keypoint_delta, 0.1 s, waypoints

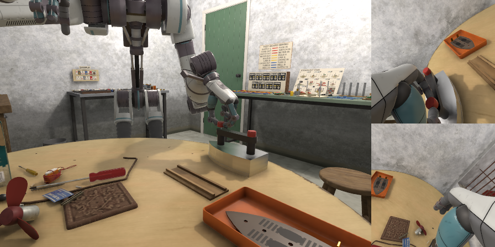R -310 -131 563, 0 100 0, 25 0 -97, 119, tips 21 -14 152, 30 130 154, 6 130 155. L 130 172 753, 0 100 0, -70 0 72, 10, tips 25 -36 133, 27 -77 135, 9 -56 78. Base. Camera 291, 0 21 98, 100 0 0

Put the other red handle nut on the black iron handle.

R500499500500501501500500501i500500500m500500500 L500505499507499494493499508t501495498i500505498m500500500 B500500500
